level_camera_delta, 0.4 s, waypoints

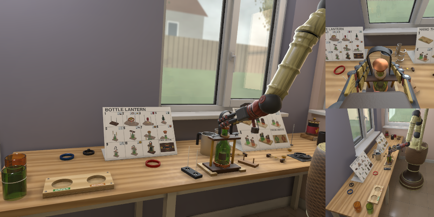R 339 235 1107, -31 49 82, 93 -2 37, 71. Base. Camera 486, 1 16 99, 100 -6 0

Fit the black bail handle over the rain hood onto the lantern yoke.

R499502500500500500490 B500500500
